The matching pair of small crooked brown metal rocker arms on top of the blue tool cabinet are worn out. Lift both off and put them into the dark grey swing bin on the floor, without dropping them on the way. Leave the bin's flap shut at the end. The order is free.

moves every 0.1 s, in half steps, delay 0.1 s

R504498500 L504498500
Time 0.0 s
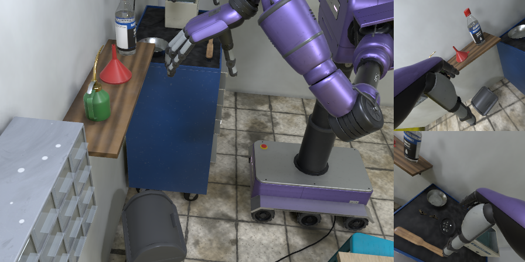C539 R506671711500600500400500508168t526482716i537682718m507683719r478684713l451681680e581631819 L512666540500600499600500492168t526519716i537317718m507317719r478316713l451319680e625664478

hold
R502498500 Li502500500m501500500r500518502l500504502
Li503500500m502500500r501572489l503539511
Li504500500m503500500r503602448l510593492
Lm503500500r504584408l513604443
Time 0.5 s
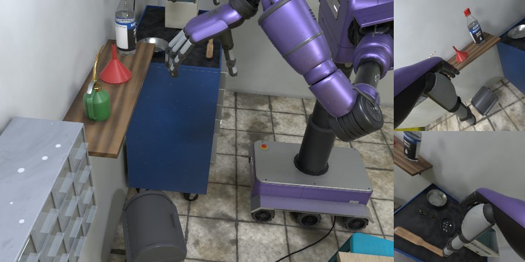C539 R506671711500600500400500508168t526482716i537682718m507683719r478684713l451681680e581631819 L512666540500600499600499492168t526519716i539318718m509317719r478371708l453348690e625663478

Lr503536421l508563421
Lr501506460l502515441
Ll500499479
L502500500t500499500i500502501m500501500r501500497l501498491
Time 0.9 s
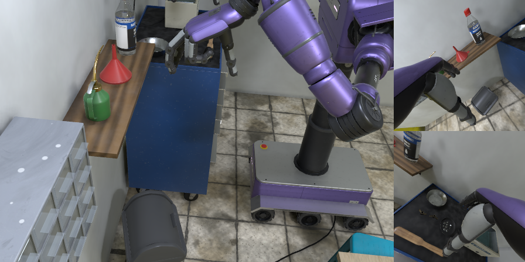C539 R506671711500600500400500508168t526482716i537682718m507683719r478684713l451681680e581631819 L512666540500600499600500492168t526519716i541318718m511317719r482430617l462433611e625663478

R504494512 L500502512t500491502i500512501m500509500
R507486536 L499506530500502500500t500486502i500514501m500512500r500499499
R507476562 L495508550500504500500t500486501i500511500m500512500
R510470580 L493510564500504500500t500492500i500510499m500512500
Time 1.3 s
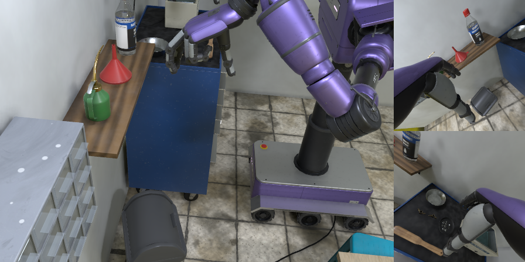C539 R506669716500600501400500508168t526481716i537682718m507683719r478684713l451681680e583631825 L511667544500600500600499492153t526509718i541331720m511327719r483430615l463432605e621665480

R510468586e531504555 L491514568498504500500i500511500m500512500
R510470584 L492514570500506502500i501511500m500512500
R508472574 L492514572500506502500t500497498i501512500m500512500
R507478556 L492514572500506500500t500490500i500511500m500512500
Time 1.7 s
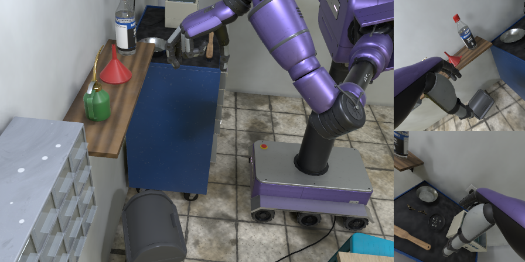C539 R508663735499600500400499507168t526481716i537682718m507683719r478684713l451681680e592631839 L509670559500600499599500488132t526503718i542345720m511343719r483430615l463432605e611668486

R505488534 L492516572502506500500t500488500i500512500m500512500
L492516570502506500500t500489500i500512500m500512500
R504496498 L492516570502506502500t500490500i500512500m500512500
L492516572502506502500t500489500i500512500m500512500
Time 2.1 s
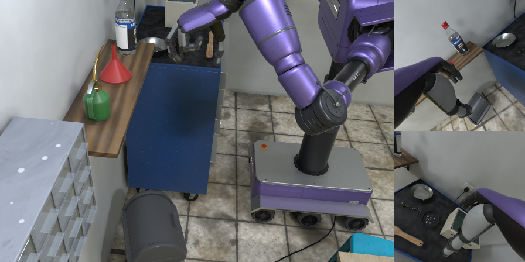C539 R508661741500600499400500507168t526481716i537682718m507683719r478684713l451681680e594632842 L506674576501600499599499484102t526489718i542361719m511359719r483430615l463432605e601670494

L494516572t500489500i500512500m500512500
L494514572500506500500t500489500i500512500m500512500e451512545
L494514572500506502500t500489500i500512500m500512500
L494514572502506502500t500489500i500512500m500512500
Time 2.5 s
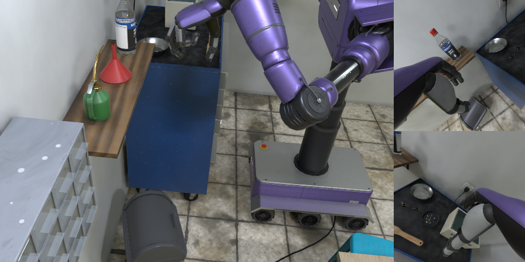C539 R508661741500600500400500508168t526481716i537682718m507683719r478684713l451681680e594631841 L504678592501600498598499480073t526475718i542377720m511375719r483430615l463432605e591672502

L494514572502506502500t500489500i500506500m500511500
L494516570502504502500t500488500i500505500m500505500
L494516572502504502500t500488500i500502500m500503500
L494516572502506502500t500488500
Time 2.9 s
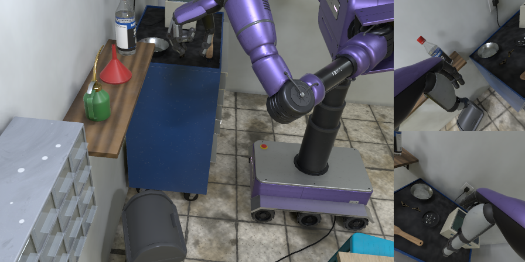C539 R508661741500600500400500508168t526481716i537682718m507683719r478684713l451681680e594631841 L502682608501600499597499477047t527460718i542387720m511386719r483430615l463432605e582674512

L496514572502506502500t500497499i500502499m500503499l500500499
L496514572502506502500t500491497i499505498m500505498r500499496l501499496
L494514572502506502500t500498500i500501500m500501500r500500501l501500500
L494516572t500491499i499502500m500502500r500500498l501500498
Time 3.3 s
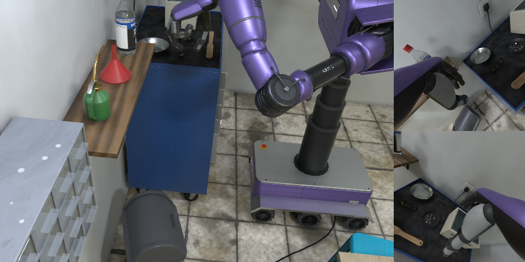C539 R508661741500600500400500508168t526481716i537682718m507683719r478684713l451681680e594631841 L500686624501600499596498473033t527450716i541391718m511390718r483429613l463431602e575676523

L496516570502504504500t501487497i499505499m500505498r500500495l500500496e473514549
L498516570502506504500t500501501i500498501m500498501r500500501l500500501e477514545
L496516570504506502500t499506502
L496516572504506502500r500500504l500500503
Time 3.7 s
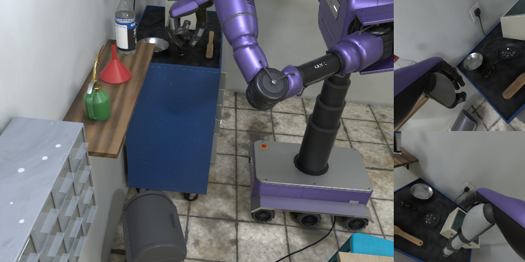C539 R508661741500600500400500508168t526481716i537682718m507683719r478684713l451681680e594631841 L498690640501600498595499470027t527444716i541391719m511391718r483430613l463431602e569677534

L496518572r500500501l500500501
L496516572502504504500r500500501
L496516572502506504500
L496516572502506504500l501500500
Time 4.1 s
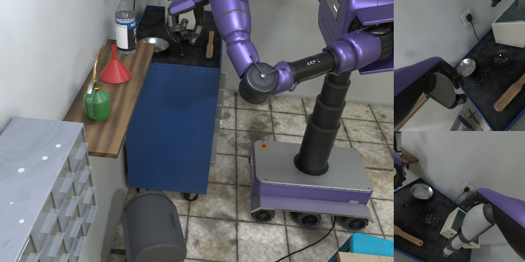C539 R508661741500600500400500508168t526481716i537682718m507683719r478684713l451681680e594631841 L496694656501600499594499466034t526449718i541388720m511388720r483430615l462432604e563678547

L498518572502504502500
L498516572502504502500e485512554
L496516572504506504500e487510552
L496516570
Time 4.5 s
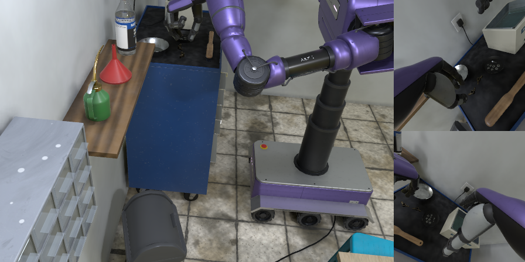C539 R508661741500600500400500508168t526481716i537682718m507683719r478684713l451681680e594631841 L494698673502600498593498462034t526449718i541388720m511388720r483430616l463431604e559679559

L497520566504504504500
L497526564502506504500
L499534548
L501540526
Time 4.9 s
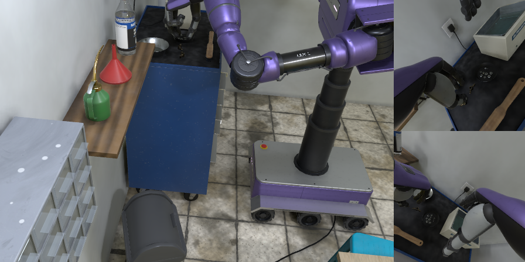C539 R508661741500600500400500508168t526481716i537682718m507683719r478684713l451681680e594631841 L493704687501600498591498459035t526449718i541388720m511388720r483430616l463431604e557681570

L502540508
L502532500
L502518498504500502500
hold
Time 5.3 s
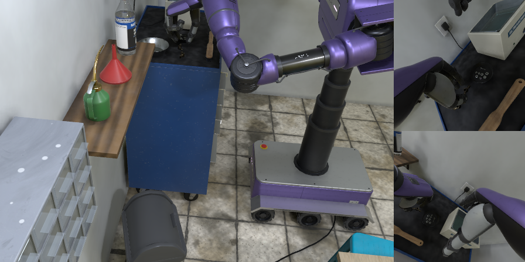C539 R508661741500600500400500508168t526481716i537682718m507683719r478684713l451681680e594631841 L493712690500600499591500459035t526449718i541388720m511388720r483430616l463431604e559686569

hold
hold
L502498500
hold
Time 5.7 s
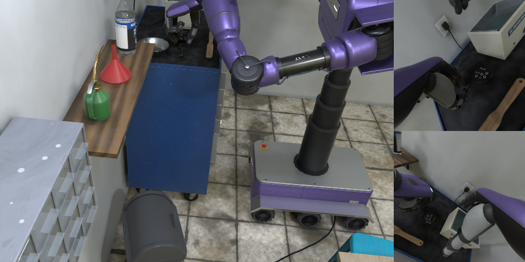C539 R508661741500600500400500508168t526481716i537682718m507683719r478684713l451681680e594631841 L493712690500600500591500459035t526449718i541388720m511388720r483430616l463431604e559686568

R504496498 L504496500
R506496498
hold
hold
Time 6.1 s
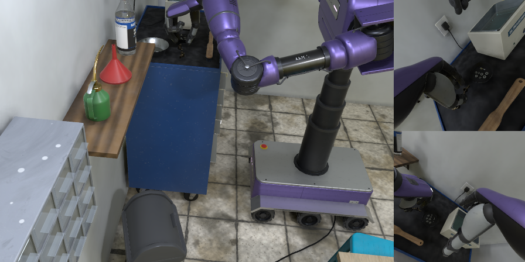C539 R509661741500600500400500508168t526481716i537682718m507683719r478684713l451681680e594631841 L493712690500600500591500459035t526449718i541388720m511388720r483430616l463431604e559686568

R502498500
L502500500
L500504502
L498506504
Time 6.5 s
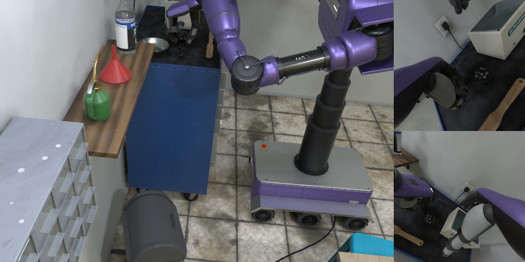C539 R508661741500600500400500508168t526481716i537682718m507683719r478684713l451681680e594631841 L493713690500600500591500459035t526449718i541388720m511388720r483430616l463431604e559686569

L498508504
L498508504
L500508504
L500506504
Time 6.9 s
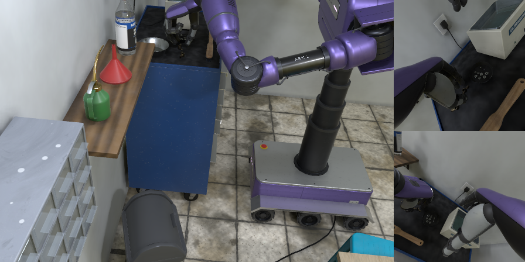C539 R508661741500600500400500508168t526481716i537682718m507683719r478684713l451681680e594631841 L492715691500600500591500459035t526449718i541388720m511388720r483430616l463431604e559687569

L500508502
L500508500
L500508500
L502508500e502506500
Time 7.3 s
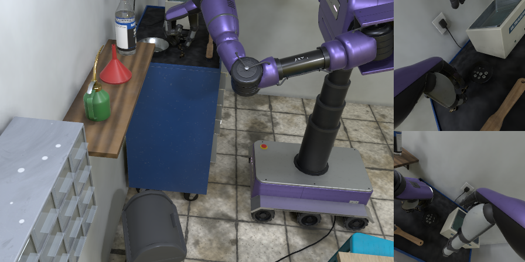C539 R508661741500600500400500508168t526481716i537682718m507683719r478684713l451681680e594631841 L491717691500600500591500459035t526449718i541388720m511388720r483430616l463431604e559689570

L504510500
L502508500
L502508500
L502510500
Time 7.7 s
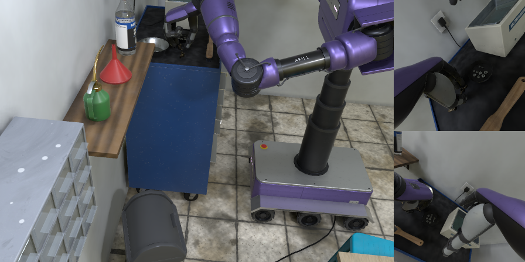C539 R508661741500600500400500508168t526481716i537682718m507683719r478684713l451681680e594631841 L491719691500600500591500459035t526449718i541388720m511388720r483430616l463431604e560689569

L504510502
L504508502
L502498500
R502500500 Li501499499
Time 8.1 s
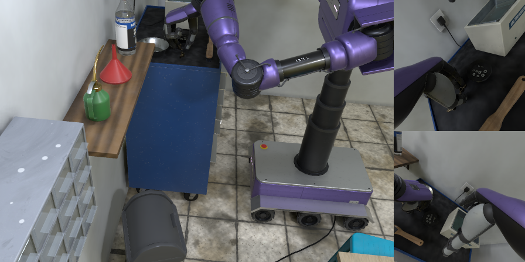C539 R509661741500600500400500508168t526481716i537682718m507683719r478684713l451681680e594631841 L491721691500600500591500459034t526449718i541388720m511388720r483430616l463431604e560690569

hold
L504498500i500499500
R504496500
hold
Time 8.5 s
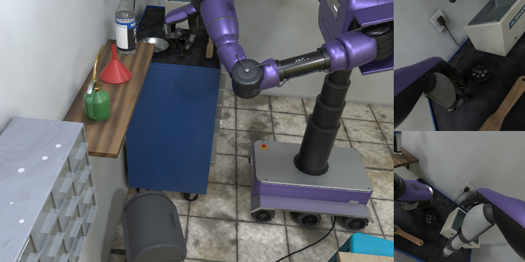C539 R508661741500600500400500508168t526481716i537682718m507683719r478684713l451681680e594631841 L491721691500600500591500459035t526449718i541387719m511388720r483430616l463431604e560690569

Lt500496500i500504500m500505500
Lt500495500i500505500
L500500502i500505500m500506500
Lt500496500i500505500m500506500
Lt500495500i500505500m500506500
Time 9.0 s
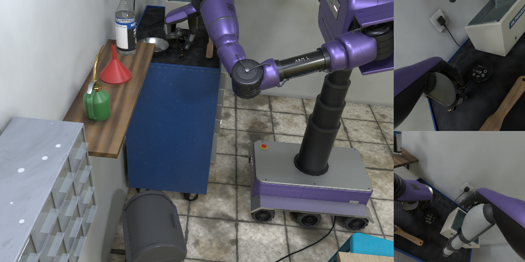C539 R509661741500600500400500508168t526481716i537682718m507683719r478684713l451681680e594631841 L491721691500600500591500459026t526445718i541392720m511394720r483430616l463431604e560690569

Li500506500m500506500
Lt500495500i500506500m500506500
Lt500494500i500506500m500506500
Lt500494500i500506500m500506500
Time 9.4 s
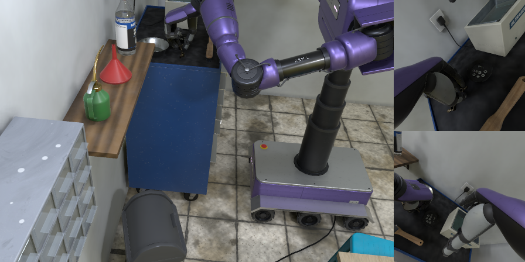C539 R509661741500600500400500508168t526481716i537682718m507683719r478684713l451681680e594631841 L491721691500600500591500459014t526441718i542399720m511402720r483430616l463431604e560690569

Lt500493499i500506499m500506499
Lt501496499i500502499m500502499
Lt501492497i499502498m500502498r500500497l500500498
Lt501488496i498504498m500503497r500500495l501500495
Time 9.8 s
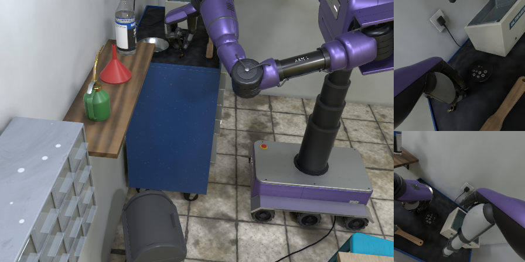C539 R508661741500600500400500508168t526481716i537682718m507683719r478684713l451681680e594631841 L491720691500600500591500459008t526438718i542403720m511406720r483430616l463431604e560690569

Lt501488496i498505498m500505497r500500495l501499495
Li499506498r500500495l502499496
Lr500499495l501499496
Lr500499495l501499496
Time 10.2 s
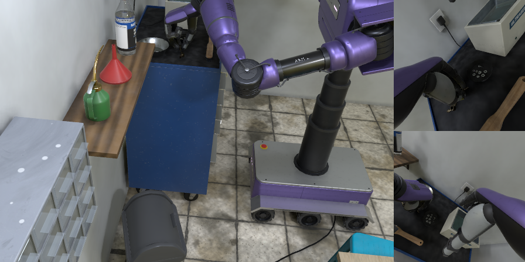C539 R508661741500600500400500508168t526481716i537682718m507683719r478684713l451681680e594631841 L491721691500600500591500459006t526436717i542402719m511406719r483430609l464430598e560690569

Lr499499495l500499496
Lr499499495l500499496
hold
Lr500499496l500499496
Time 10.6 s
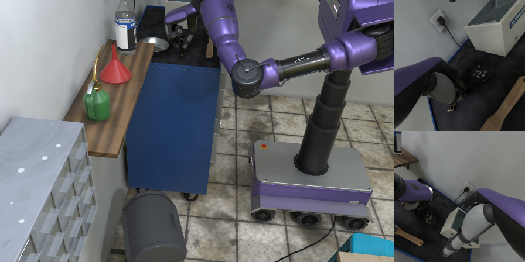C539 R508661741500600500400500508168t526481716i537682718m507683719r478684713l451681680e594631841 L491721691500600500591500459005t526436717i542402719m511406719r483429603l463429593e560690569

L502494500
L502478500r500498497l500499497
L504454498
L506426486r499497499l500499499
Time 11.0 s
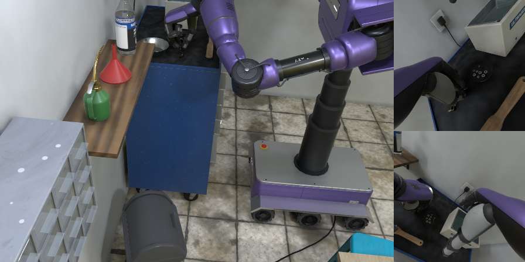C539 R508661741500600500400500508168t526481716i537682718m507683719r478684713l451681680e594631841 L491718691500600500591500459005t526436717i542402719m511406719r483428599l462428589e559688569

L509414468500498500500
L517434438500494500500
L522468410498490500500e513496438
L524494395498488498500e520508424
